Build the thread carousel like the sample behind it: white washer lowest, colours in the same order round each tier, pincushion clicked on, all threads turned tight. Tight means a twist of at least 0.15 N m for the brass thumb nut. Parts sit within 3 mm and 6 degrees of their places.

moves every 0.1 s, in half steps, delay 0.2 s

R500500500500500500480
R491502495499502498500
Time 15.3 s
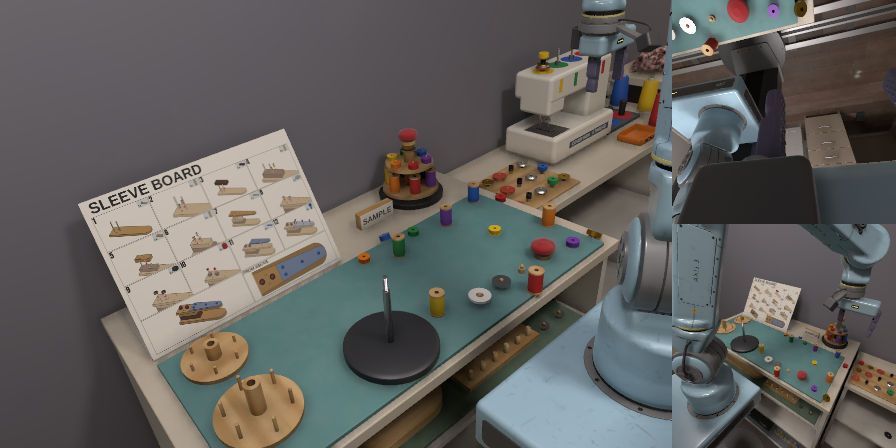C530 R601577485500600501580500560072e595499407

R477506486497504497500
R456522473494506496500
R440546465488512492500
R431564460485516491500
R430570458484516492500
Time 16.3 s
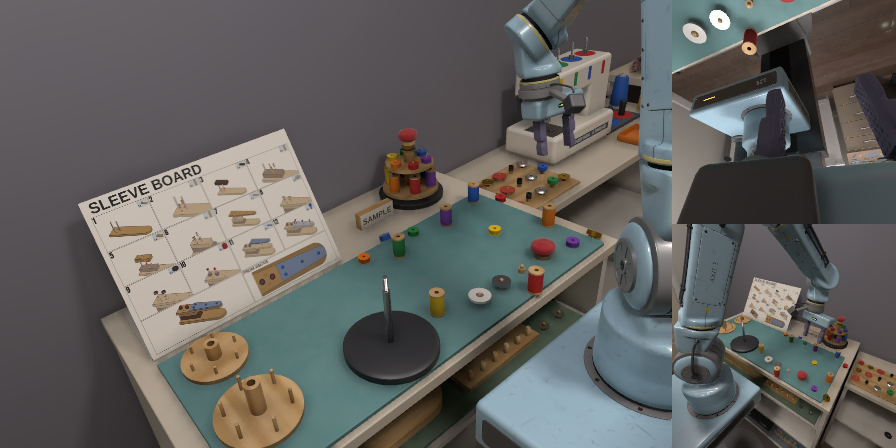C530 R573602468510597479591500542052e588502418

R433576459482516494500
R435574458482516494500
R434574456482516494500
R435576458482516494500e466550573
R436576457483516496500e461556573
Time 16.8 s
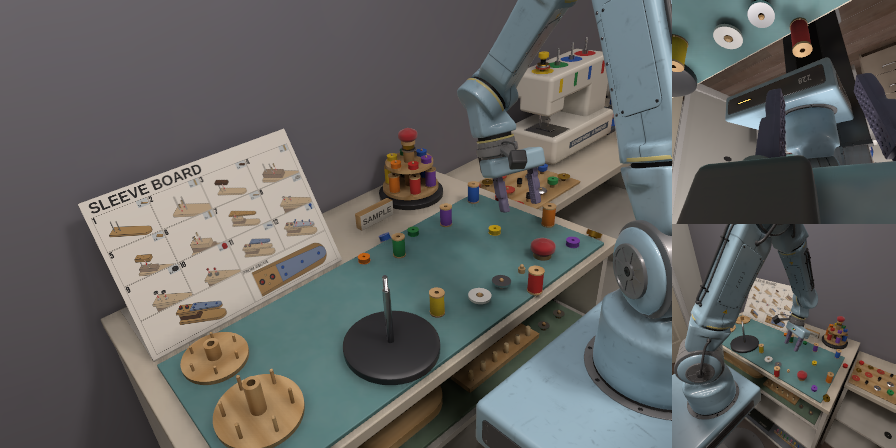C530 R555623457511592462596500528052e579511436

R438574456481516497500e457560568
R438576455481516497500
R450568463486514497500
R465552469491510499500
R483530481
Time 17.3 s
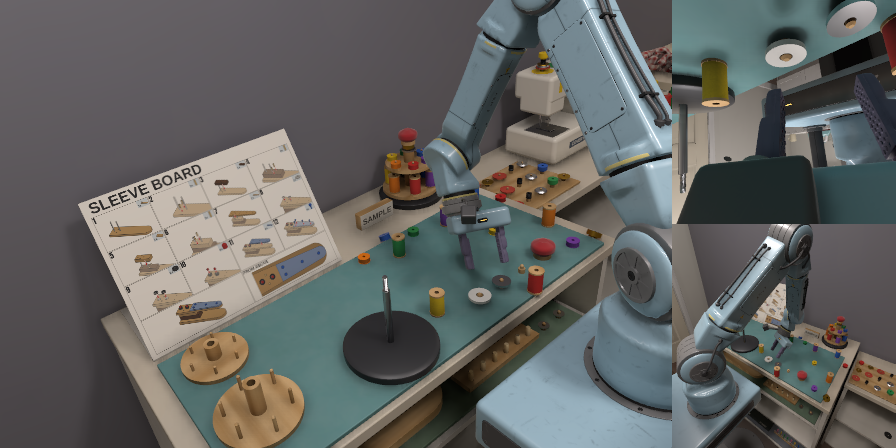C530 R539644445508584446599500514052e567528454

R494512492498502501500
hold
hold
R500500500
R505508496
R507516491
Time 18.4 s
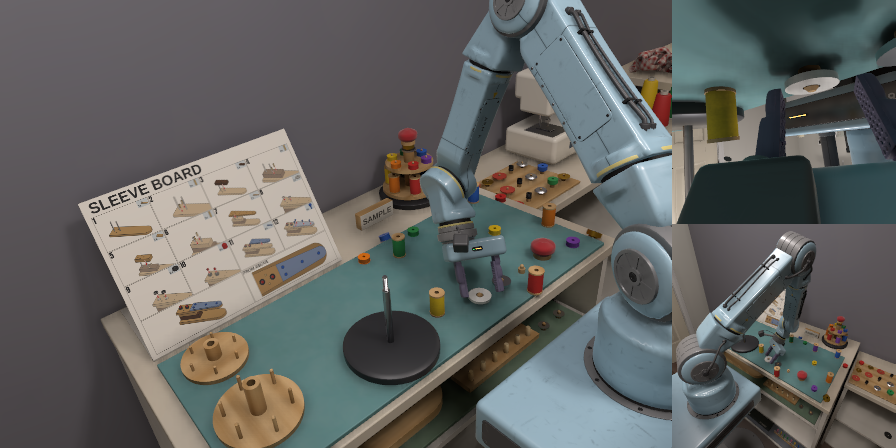C530 R538651440506583444599500511052e564533458

R500500500498500501460
R500500500498500501460
R500500500500500500460
R500500500500500500460
R500500500
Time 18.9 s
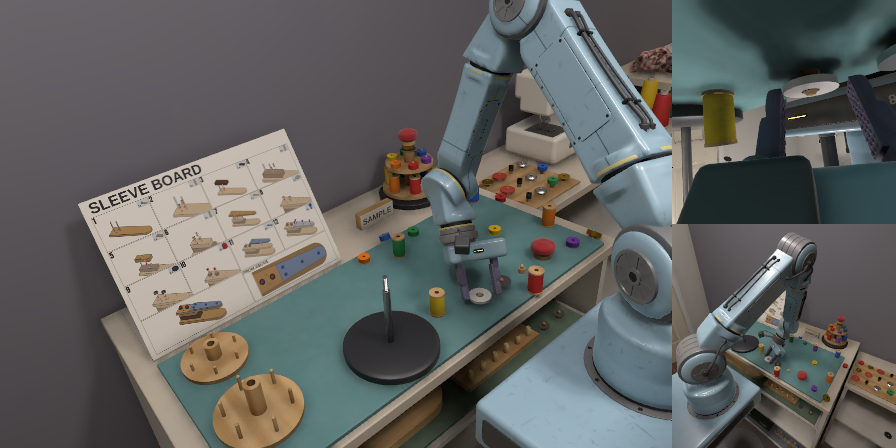C530 R538651440506582443599501511038e565534458

hold
hold
hold
R498482501
R497464499
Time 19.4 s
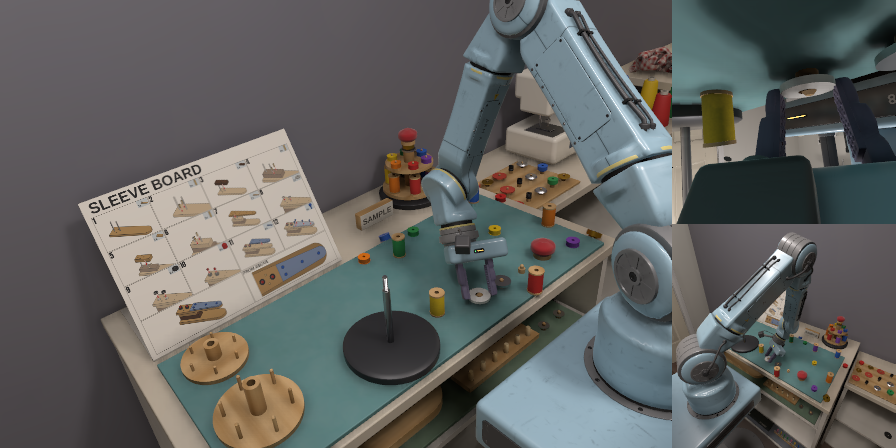C530 R538651440506582443599501512037e565534458

R484446494
R470434485
R452428474
R441430468
R433432465
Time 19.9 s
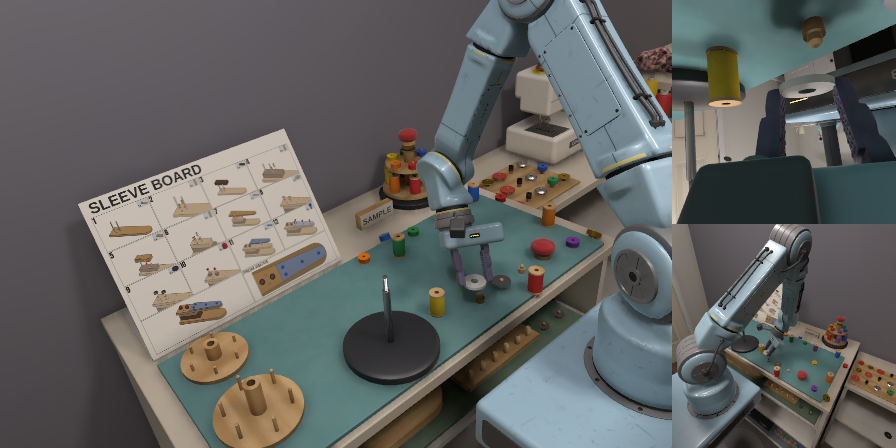C530 R534638438506582444599501511036e565523448

R433434463
R431436464
R431440464498500501500e486482467
R430442462e486486471
R433450463
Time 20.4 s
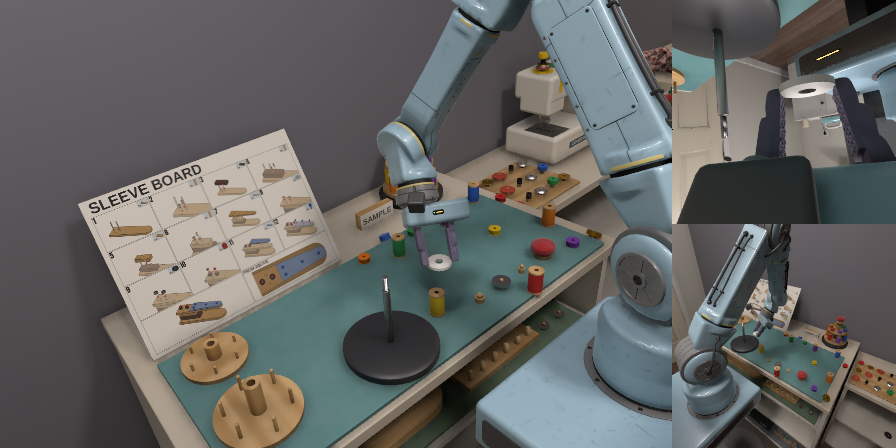C530 R515620428506582443599501512036e561515435

R444470469
R458488478
R480498489
R495500498
hold
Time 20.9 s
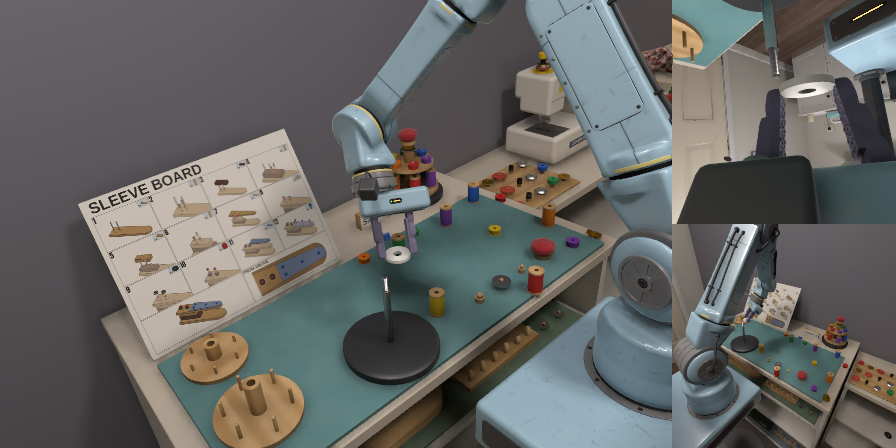C530 R501611420506582443599501512036e556514431

hold
R489506483
R476510469
R478516473
R489520485
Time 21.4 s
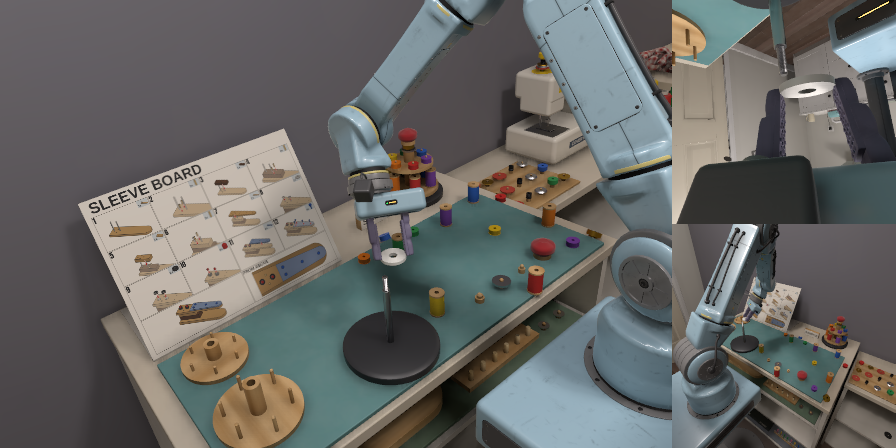C530 R499612417506582443599501512036e553515431

R498528494
R499532498
R500532500
R500528500
R500522500
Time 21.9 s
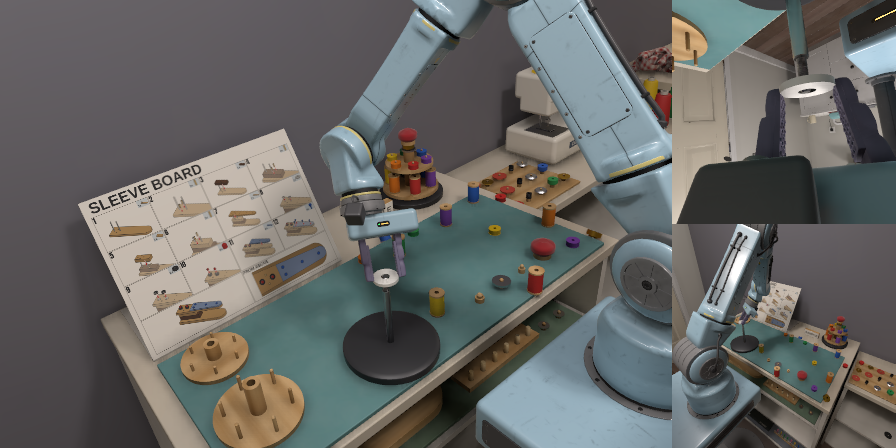C530 R497619414506582442599501512036e549518434

R501516502
R501508502
hold
R500500500
hold
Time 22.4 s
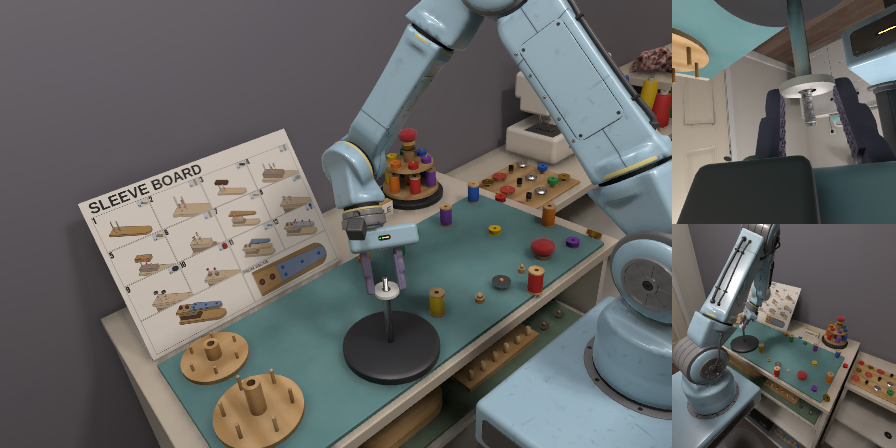C530 R497623414506582443599501511036e548520435

R500502500
R500514500
R500526500
R497542499
R499554498
R500560500
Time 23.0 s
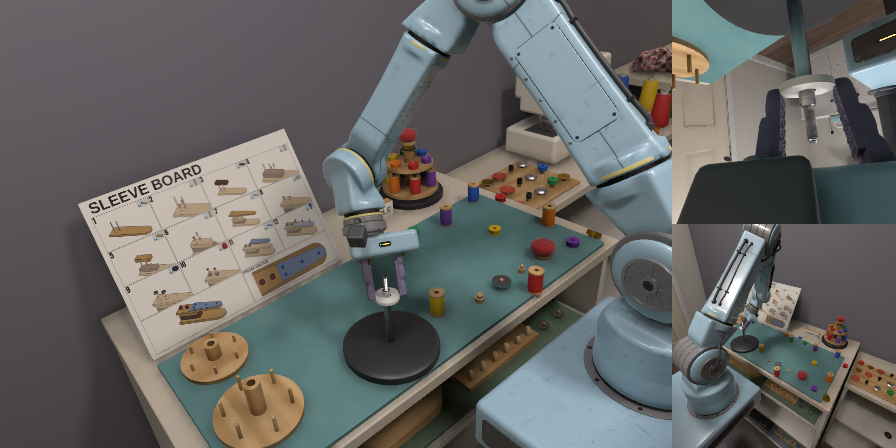C530 R496630414506582443599501512036e545524438

R501558502
R500558500
R500554500
R500544500
R501528502
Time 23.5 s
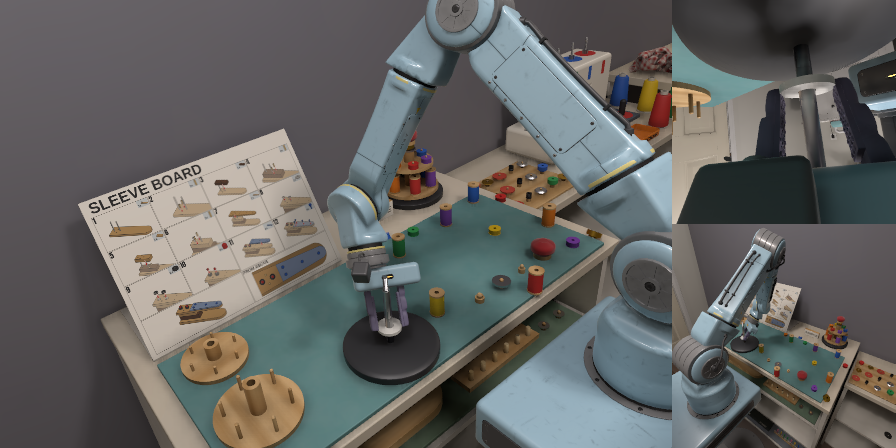C530 R497645414506582442599501511036e538534444

R500512500
R500504500
hold
hold
R500500500500500500510
hold
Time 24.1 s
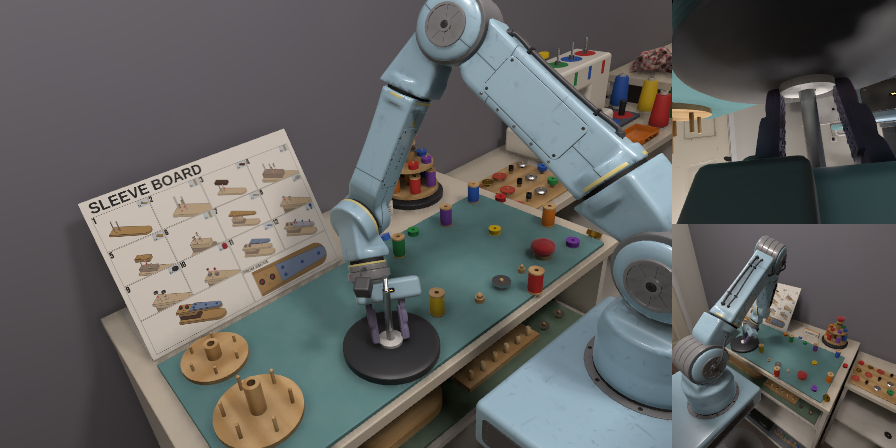C530 R497648414506582443599501511036e536537446

hold
hold
R498492505
R496476517e517490504
R493460529e526480500
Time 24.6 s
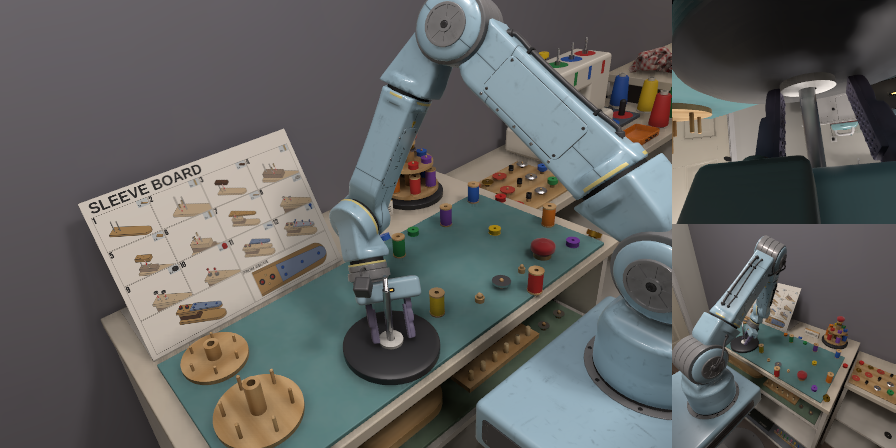C530 R496648415506582443599501511046e536536445

R494446537
R476440532500498500492
R449440513500492500500
R423454487498488501500
R411474464498486501500
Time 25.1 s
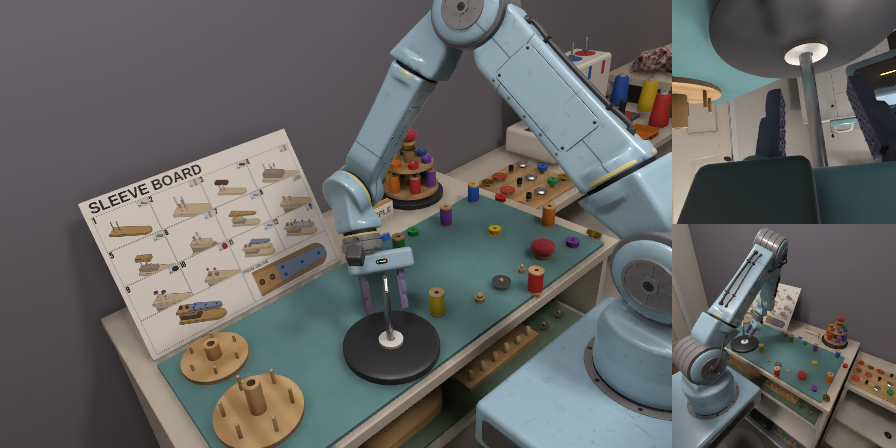C530 R493635422506582443599501513044e540531442

R407488450500488500500
R402494443500488500500
R406500442500486500500
R406502442500486500500
R409504438500488500500
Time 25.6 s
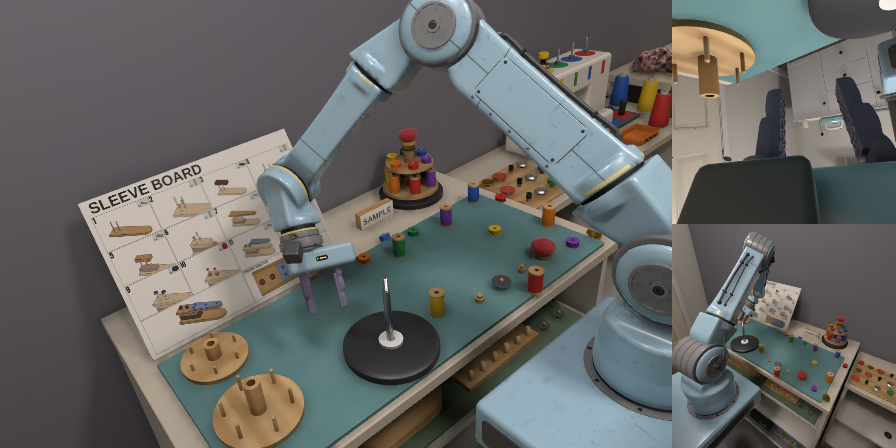C530 R468629411514581444597501525038e523538434

R412506439500488500500
R425512445500490500500
R448518453501492502500
R472516469
R488508488
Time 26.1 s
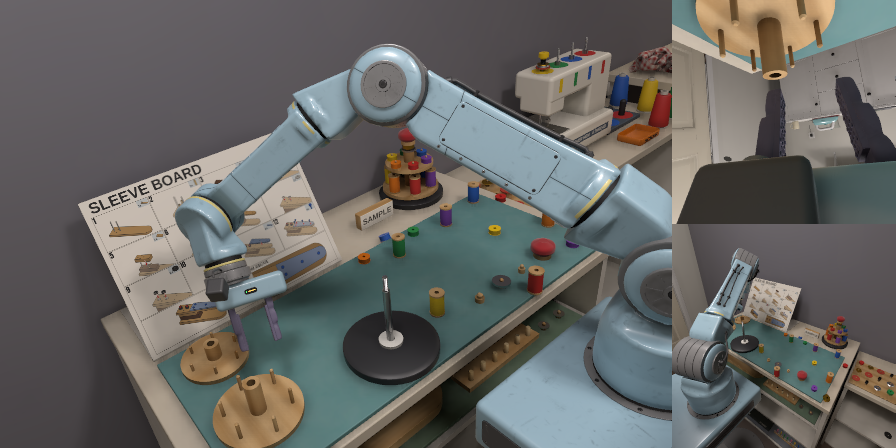C530 R446631395521581446593500536038e506552422

hold
hold
hold
R503512492
R506524482e496510506
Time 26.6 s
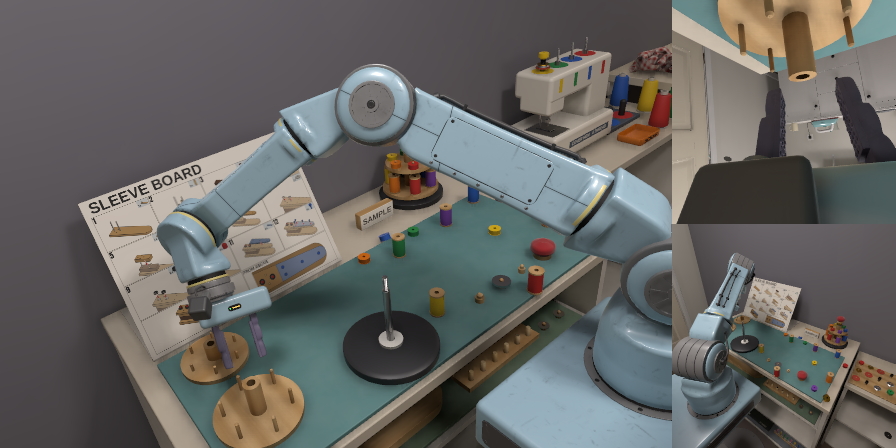C530 R443633392520582446593501537038e505553421

R507528482e495512504
R507524486
R509522485
R508520488
R508520488
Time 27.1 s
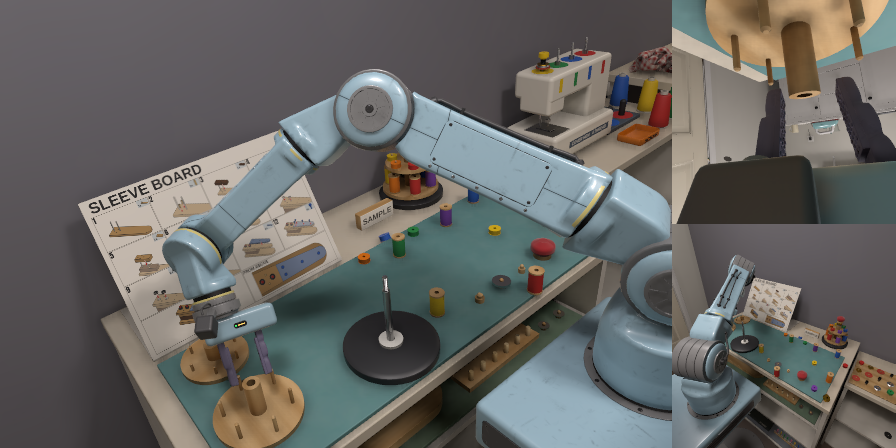C530 R445639388520582446593501537038e504555422

R506518489
R503512492
hold
hold
R500498500500500500462
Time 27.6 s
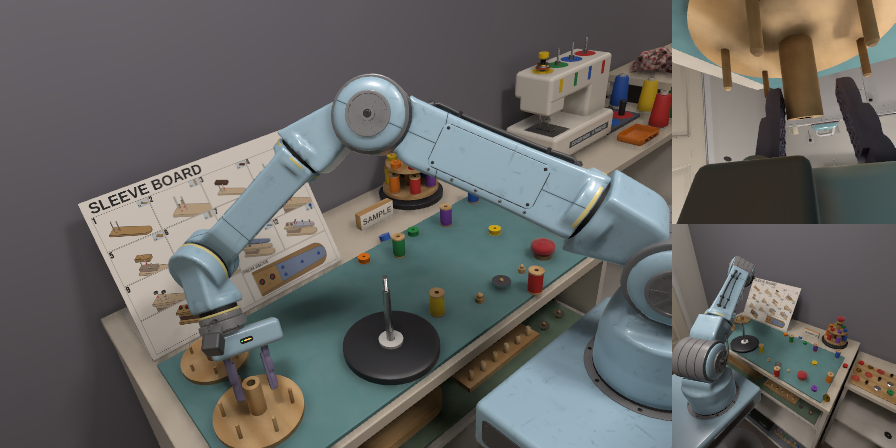C530 R446643386520582446593501537038e504556421

hold
R500500500
hold
hold
hold
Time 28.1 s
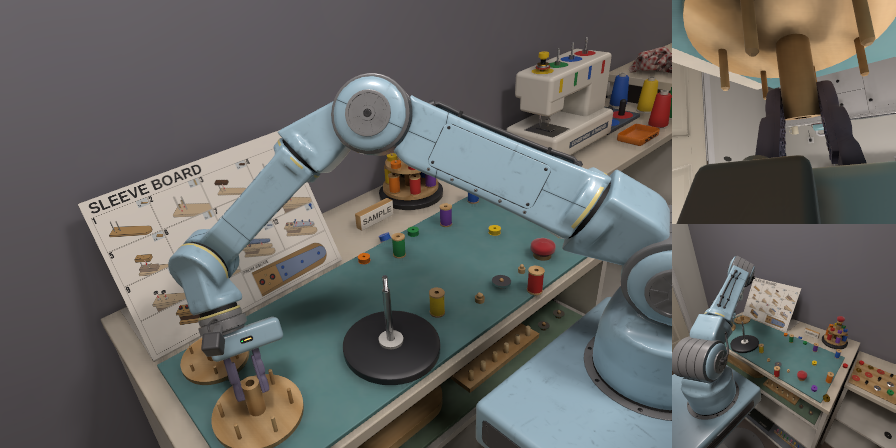C530 R446643386521582446593501537024e504556421

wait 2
R500480500
R505458502498498501500
R522434510500488500500
R537422521500476500500
R552414530500470500500
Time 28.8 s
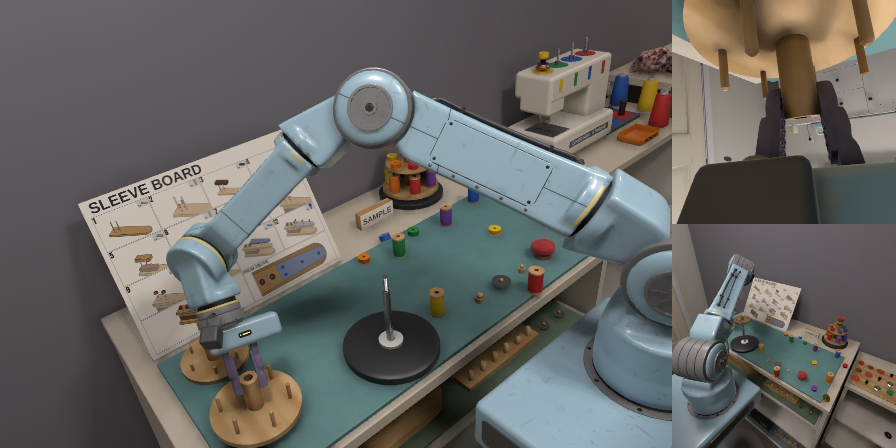C530 R447637386521581446592501538024e506550421

R560414535499470498500
R566414537499468498500
R566418537500468500500
R569422540500468500500
R568430539499468498500
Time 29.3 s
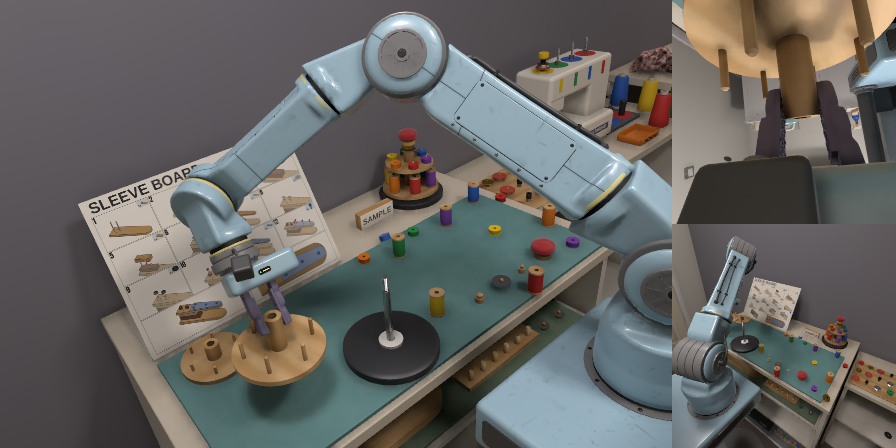C530 R462614395535582454579501562024e519534422

R555452533499476498500e542464508
R541474526500486500500e531478511
R523490514500492500500
hold
R500500500
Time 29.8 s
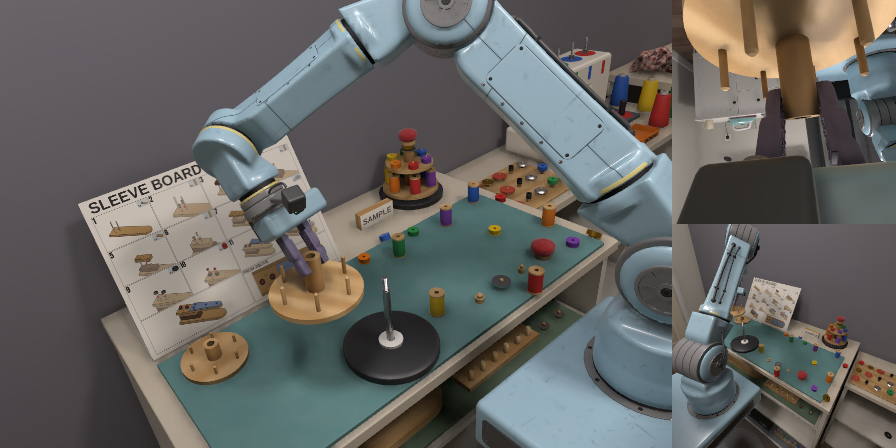C530 R477601403543582462564501576024e529525424

hold
R503500503
R522500510
R545500518
R565502525
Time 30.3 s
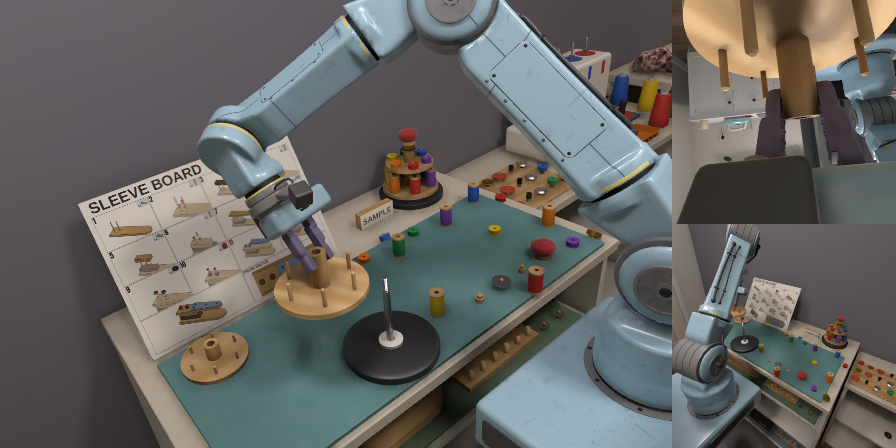C530 R478601404544582462564501577024e531524424

R576504531502500499500
R574504532
R565506527
R543512519
R522516510
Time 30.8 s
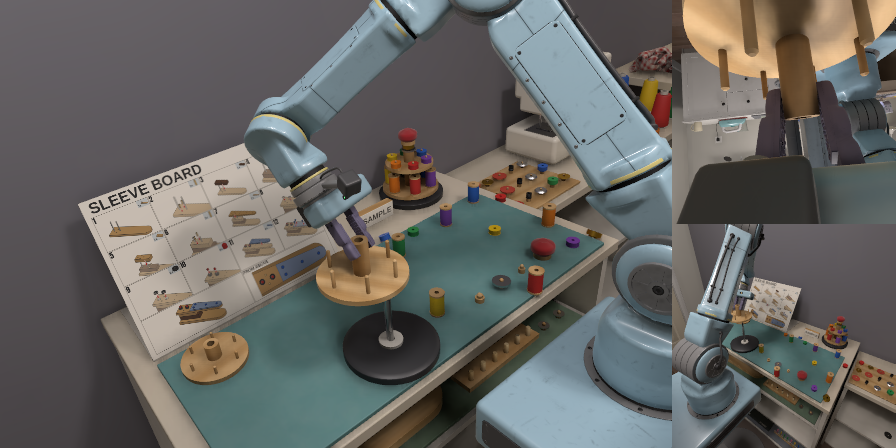C530 R496602411544582463564501577024e543516425

R508524503
R503530501
R498532501
R497530499
R499522498
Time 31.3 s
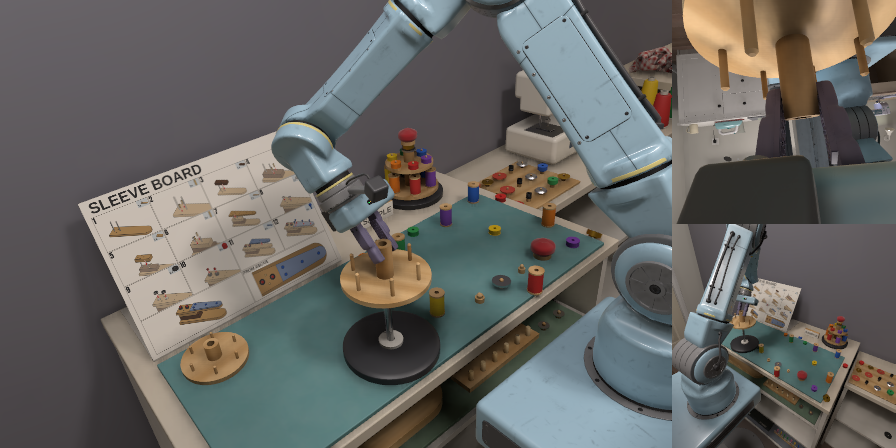C530 R500610413544582463564500577024e543518427

R500514500
R501508502
hold
hold
R500520500
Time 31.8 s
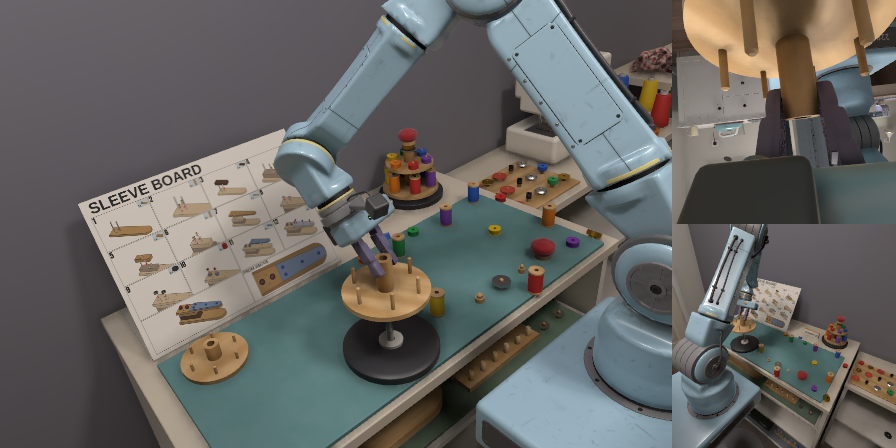C530 R500613413544582463564501577024e541520428

R500542500
R498560501
R500566500
R500568500e472538527
R501566502
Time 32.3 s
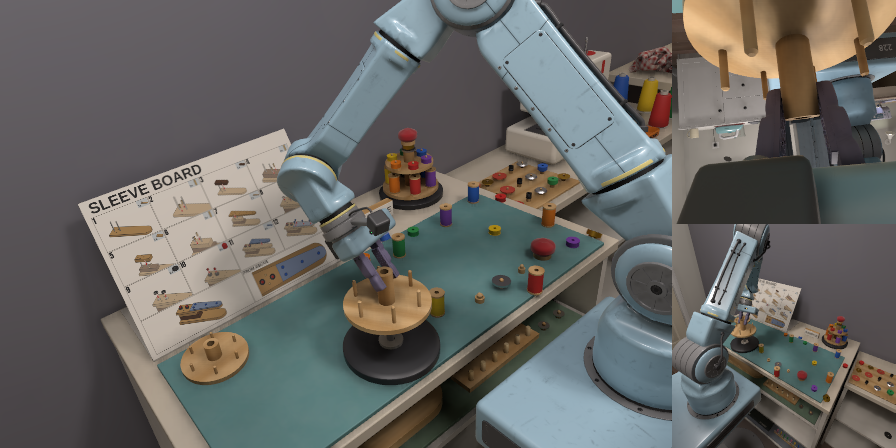C530 R500623413544582463564500577024e535526432

R501552502
R500536500
R498516501
hold
hold
